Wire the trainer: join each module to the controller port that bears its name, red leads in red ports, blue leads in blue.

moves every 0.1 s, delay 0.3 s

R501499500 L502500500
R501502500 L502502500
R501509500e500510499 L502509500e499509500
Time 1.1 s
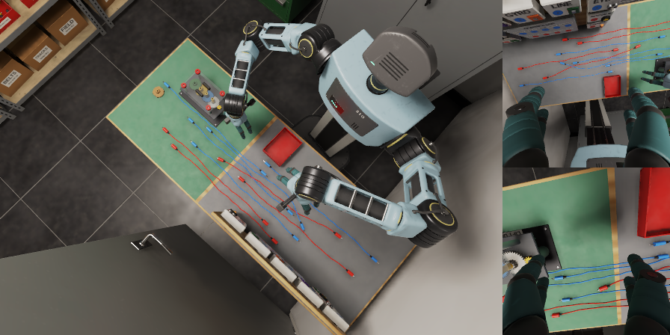C582 R480805341500600500563500422111t519434631i519566631m481566631r481434631e499762414 L531723263500600500437500578112t519566631i519434631m481434631r481566631e603681242

R502516500e500518499 L501516500e499517500
R502519500e499522499 L501519500e499522501
R501515500e499517499 L501515500e499517501
Le499510500
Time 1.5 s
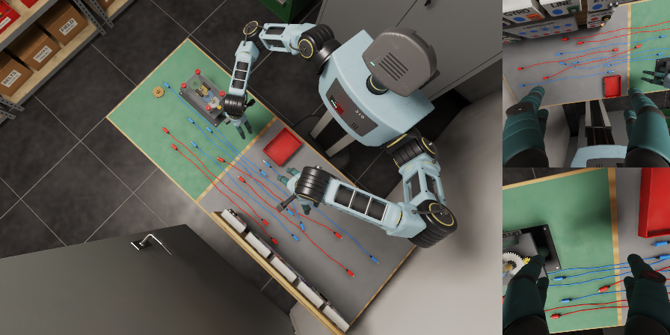C582 R480807341500600500563500422111t519434631i519566631m481566631r481434631e499762414 L531724263500600500437500578112t519566631i519434631m481434631r481566631e603681242

R501502501
hold
hold
hold
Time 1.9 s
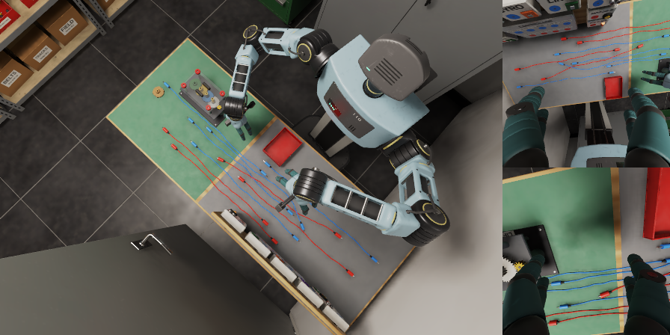C582 R480811341500600500563500422111t519434631i519566631m481566631r481434631e499768414 L531729263500600500437500578112t519566631i519434631m481434631r481566631e603687242

hold
L501500501
L500502504502501501500
L498505511506503502500e499501499
L494510519510506504500e499502499
L490514529515508506500e499503498
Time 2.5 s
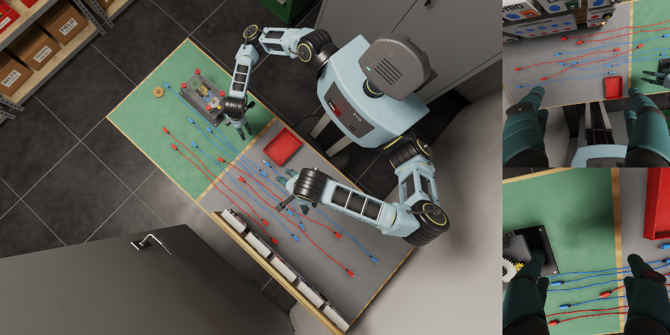C582 R480811341500600500563500422111t519434631i519566631m481566631r481434631e499768414 L531729263500600500437500578112t519566631i519434631m481434631r481566631e603687242

L487516539521509509500e499504497
L484517547526509511500e499506496
L481515554531508514500e499507495
L478511558534505517500e499509494
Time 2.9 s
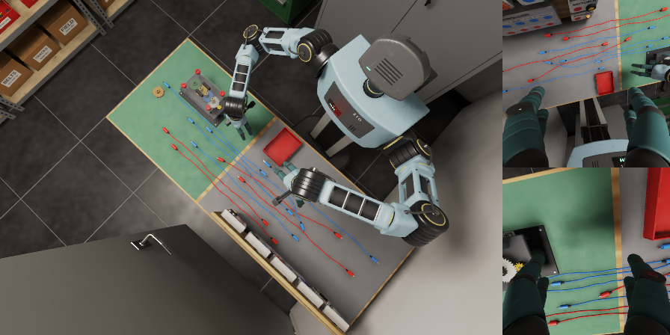C582 R480811341500600500563500422111t519434631i519566631m481566631r481434631e499768414 L528733270496599513443487581112t519566631i519434631m481434631r481566631e603688241

L474506558537500519500e500509493
L470501552538493521500e500510492
L465498540538485521500e501511491
L460499523535476521500e501513491
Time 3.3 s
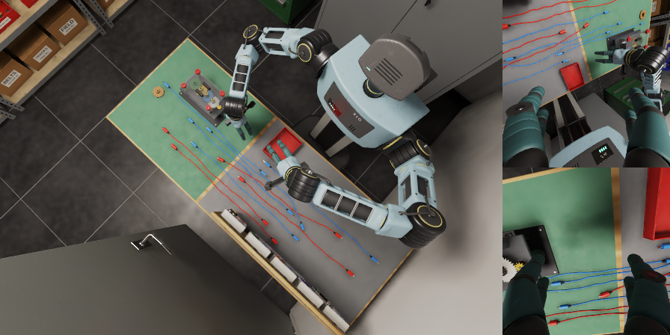C582 R480811341500600500563500422111t519434631i519566631m481566631r481434631e499768414 L520738290483587547456451575112t519566631i519434631m481434631r481566631e602690240

L456505502529466518500e501514491
L457518479522457513500e501514491
L462534456513451507500
L471550436501447501500e498514492
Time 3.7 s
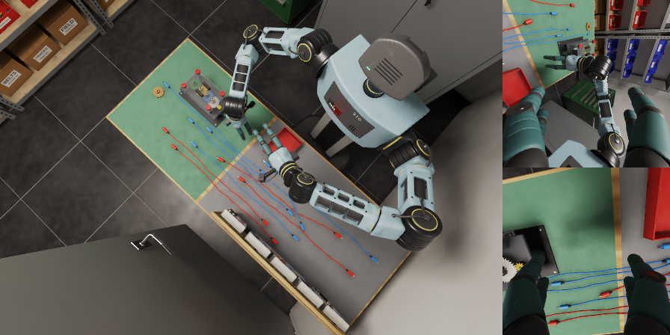C582 R480811341500600500563500422111t519434631i519566631m481566631r481434631e499768414 L507737303455553572462416539112t519566631i519434631m481434631r481566631e602692238

L483561421490446496500e495513494
L497566411480448490500e491512497
L514566408473451485500e488512498
L532563410468455479500e486512499
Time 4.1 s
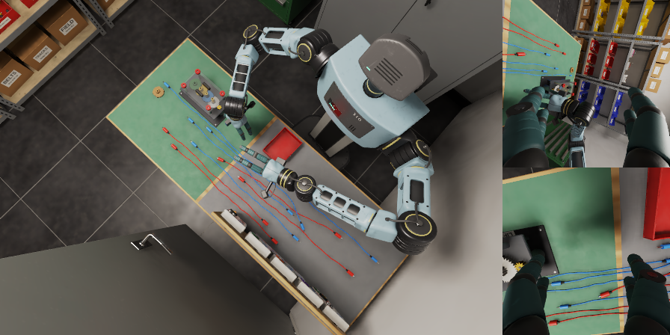C582 R480811341500600500563500422111t519434631i519566631m481566631r481434631e499768414 L492748288418540542458409504112t519566631i519434631m481434631r481566631e602697235

L550557417466459473500e485512500
L565549426466463468500e486512500
L575540438468468465500e486512501
L579529449470472463500e487510501
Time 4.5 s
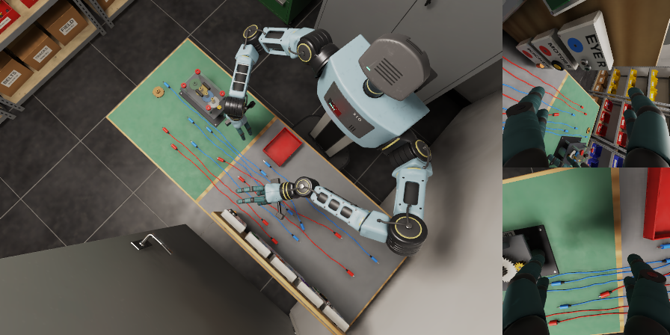C582 R480811341500600500563500422111t519434631i519566631m481566631r481434631e499768414 L497770256420557480441419503112t519566631i519434631m481434631r481566631e600702234

L578518460472476462500e487511501
L574508470475479463500e486512502
L566500479479483466500e489510501
L557495486483486470500e491508501
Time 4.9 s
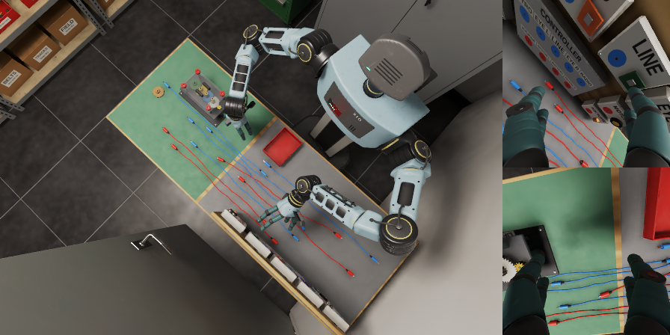C582 R480811341500600500563500422111t519434631i519566631m481566631r481434631e499768414 L522784234461565435414449501112t519566631i519434631m481434631r481566631e597706233

L546493491486489474500e492507501
L535493494489491479500e493506501
L524494497493494485500e495505501
L514496498496496492500
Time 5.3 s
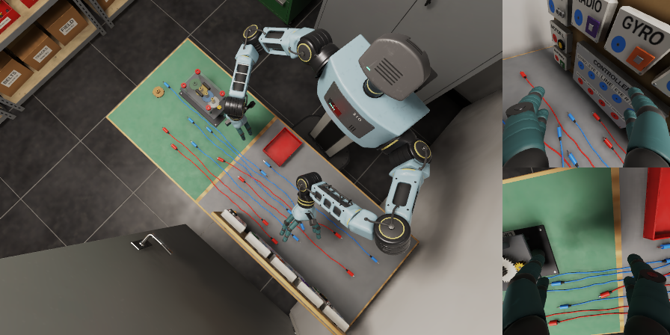C582 R480811341500600500563500422111t519434631i519566631m481566631r481434631e499768414 L544784226498555417402484491112t519566631i519434631m481434631r481566631e594709233

hold
L503499500499499499500
hold
hold
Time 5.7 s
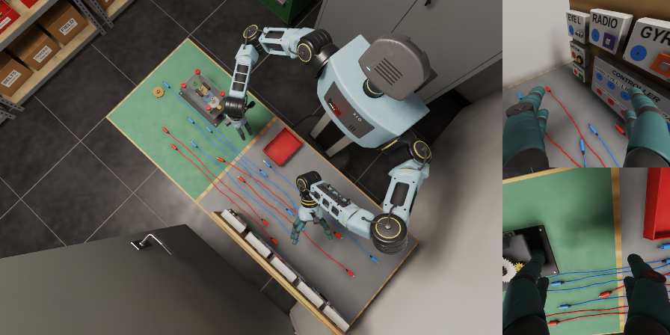C582 R480811341500600500563500422111t519434631i519566631m481566631r481434631e499768414 L552782225512548413401499486112t519566631i519434631m481434631r481566631e593710233

hold
hold
L502499500
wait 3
L502500501
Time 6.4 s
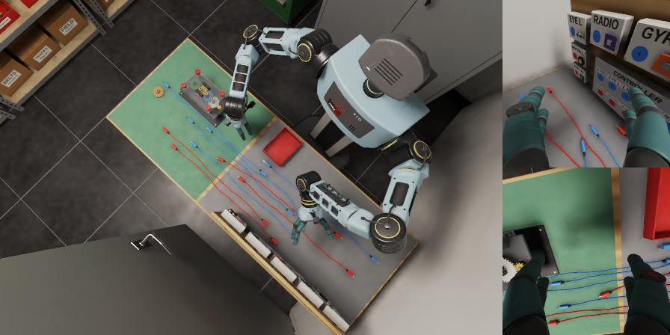C582 R480811341500600500563500422111t519434631i519566631m481566631r481434631e499768414 L553782225513547413401500485112t519566631i519434631m481434631r481566631e592710233

R501500499
R502500497498498500500
R504501493495496499500e499497502
R506502488492494499500e498495504 L501499500
R507503483489493498500e497492505
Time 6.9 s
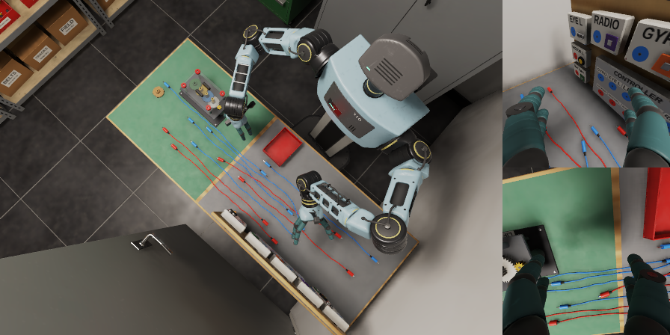C582 R480811341500600500563500422111t519434631i519566631m481566631r481434631e499768414 L553782225513547413401500485112t519566631i519434631m481434631r481566631e592710233

R509504479486491498500e497491506
R511503475483489497500e497489508
R514502473479488497500e498487510
R515499470476488497500e498484512
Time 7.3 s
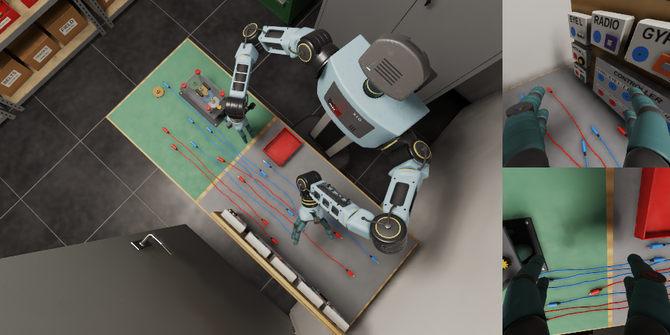C582 R481812336502600491568492427111t519434631i519566631m481566631r481434631e498767415 L553782225513547413401500485112t519566631i519434631m481434631r481566631e592710233

R516496469473489497500e498482513
R515492469471491497500e498480514
R512487470469493498500e498478515
R507482472467497499500e499476515
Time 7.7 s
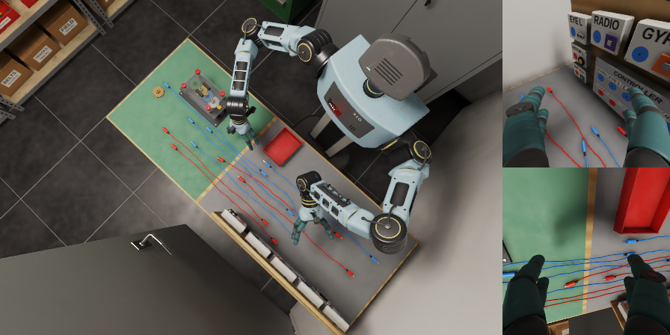C582 R486813326509594468577473441111t519434631i519566631m481566631r481434631e497763418 L553782225513547413401500485112t519566631i519434631m481434631r481566631e592710233

R501476473465500501500e500476516
R496468473462503503500e500477513
R492455466457505507500e499484508
R488442457454508511500e495494496
